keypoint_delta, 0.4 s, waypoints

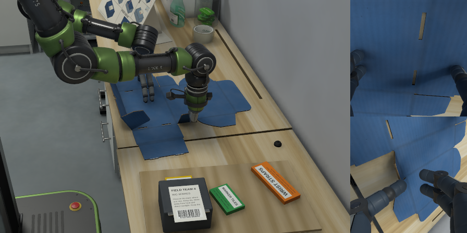R 77 842 1179, -6 79 60, -9 -61 79, 17, tips 0 -11 142, 12 23 147, -12 23 147. L -79 905 1388, 5 100 1, -28 1 96, 120, tips 0 69 146, 12 -69 146, -12 -68 146. Base. Camera 922, 2 60 80, 100 -3 0

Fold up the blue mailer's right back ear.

R508521478500509487498488513t500482506i500500499m500500499 L499512497502497491493504520t500495502i500507503m500499500 B500500500
